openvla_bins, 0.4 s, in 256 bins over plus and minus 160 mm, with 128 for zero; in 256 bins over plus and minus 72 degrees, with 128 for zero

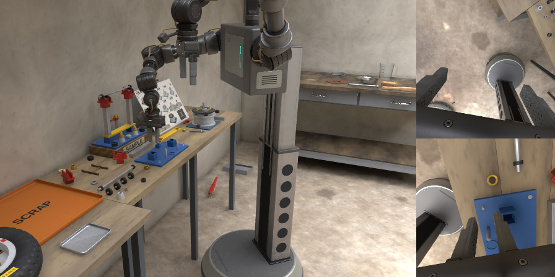R -262 6 1817, 0 94 35, -93 -12 34, 25. L -66 -200 1234, 0 94 35, -32 -33 89, 110. Base. Camera 785, 0 -94 -35

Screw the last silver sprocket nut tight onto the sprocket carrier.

128 128 128 128 128 128 59 128 128 128 128 128 128 255 183 133 149
